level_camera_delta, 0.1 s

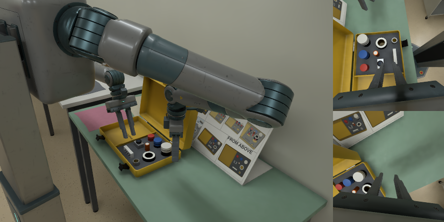R 37 620 813, 0 100 0, -3 0 -100, 41. L -164 647 993, 23 92 -32, -79 -1 -61, 29. Base. Camera 743, 0 47 88, 100 -1 0

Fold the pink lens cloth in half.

R488504529500520500500 L502498519508497506504
